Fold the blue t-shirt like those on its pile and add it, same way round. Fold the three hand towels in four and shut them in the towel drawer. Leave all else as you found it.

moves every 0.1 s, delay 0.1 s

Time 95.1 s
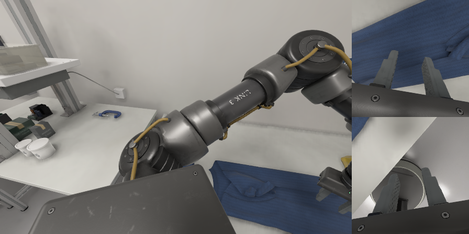C535 R584616254517598505568492427035e600518205 L623616293516599505432508573038e569518325 E575535

B500500518
B500500519
B500500519
B500500519
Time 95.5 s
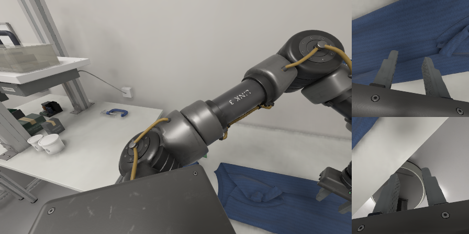C535 R584616254517598505568492427035e600518206 L623616293516599505432508573038e568518325 E575535

B500500518
B500500518
B500500518
B500500518
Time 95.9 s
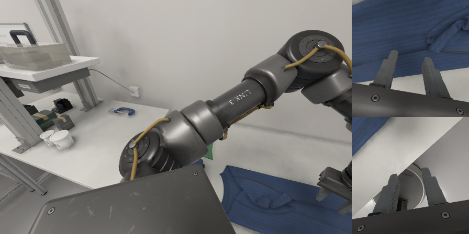C535 R584616254517598505568492427035e600518206 L623616293516599505432508573038e568518325 E575535

B500500518
B500500517
B500500517
B500500515
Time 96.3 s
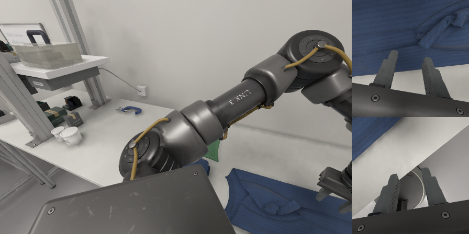C535 R584616254517598505568492427035e600518205 L623616293516599505432508573038e569518325 E575535

B500500514
B500500513
B500500512
B500500511
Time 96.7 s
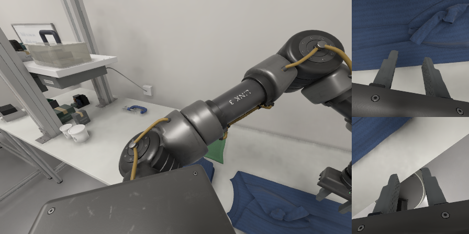C535 R584616254517598505568492427035e600518205 L623616293516599505432508573038e569518325 E575535

B500500509
B500500508
B500500506
B500500505
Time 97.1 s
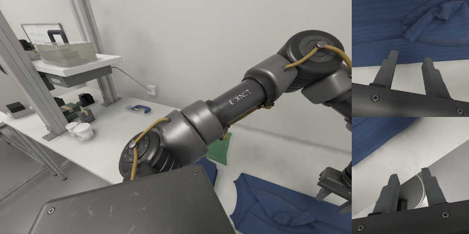C535 R584616254517598505568492427035e600518205 L623616293516599505432508573038e569518325 E575535

B500500503
hold
hold
hold
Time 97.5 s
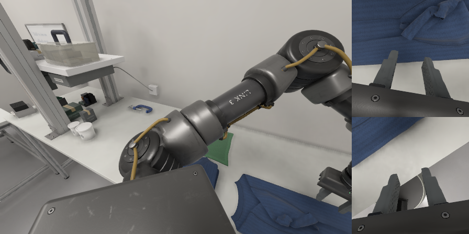C535 R584616254517598505568492427035e600518205 L623616293516599505432508573038e569518325 E575535

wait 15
E496501
E480505
E452512
E419521
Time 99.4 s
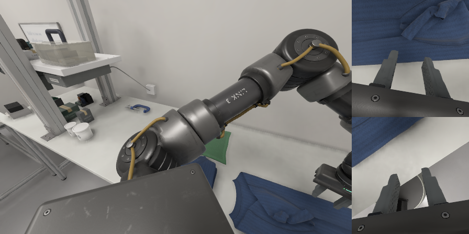C536 R583615257516598506571492430035e601518208 L620615298516599505430508571038e565517327 E573535

E386529
E361535
E344539
E338540
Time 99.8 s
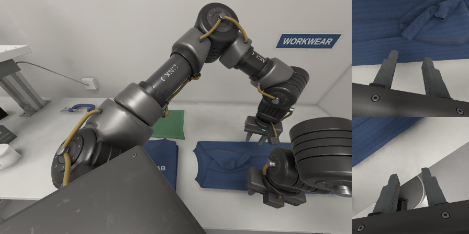C542 R561613291512598512594492468035e599516256 L577613344512599512406508532038e514515346 E546542

E342539
E356536
E379530
E410523
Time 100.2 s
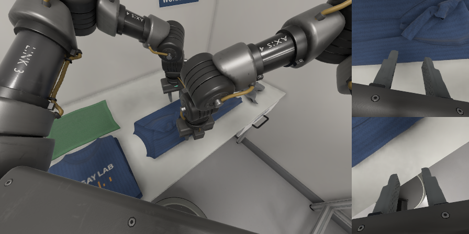C552 R506609317501598517592492537035e558512315 L483609368501599517407508463038e435511328 E506552

E446514
hold
hold
hold
